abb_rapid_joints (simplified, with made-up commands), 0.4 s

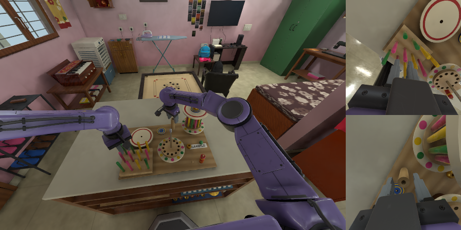R joints 104 3 52 52 -41 -85 116, 647 -87 113, 11 -13 -99, -77 -64 0, 48. L joints 143 35 36 119 -38 -69 102, 433 171 172, 0 -1 -100, 48 -88 1, 20. Torso joints 781. Base. Camera 131 -12 661, 71 -10 -70, -14 -99 0
T_ROB_R: MoveAbsJ [103.8,3.3,52.1,52.2,-40.6,-85.2,116.3], v10, fine, tool0;
T_ROB_R: g_MoveTo 48.1;
T_ROB_L: MoveAbsJ [142.6,34.9,35.8,119.0,-38.5,-68.8,101.9], v10, fine, tool0;
T_ROB_L: g_MoveTo 19.6;
Set_torso [781.5];
Set_base [0.0,0.0,0.0];

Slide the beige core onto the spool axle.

T_ROB_R: MoveAbsJ [102.7,3.0,51.5,51.5,-41.1,-83.9,115.7], v30, fine, tool0;
